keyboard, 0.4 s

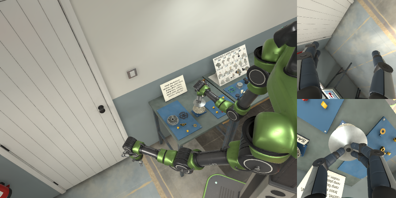R 272 1208 1112, -2 100 -3, -39 -3 -92, 14, tips 0 -13 145, 12 19 146, -12 17 147. L -296 1166 578, -43 88 20, 79 48 -38, 126, tips 0 75 145, 12 -74 147, -12 -74 147. Base. Camera 2184, -11 71 70, 99 15 0

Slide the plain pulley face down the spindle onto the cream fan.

R> f47 x14
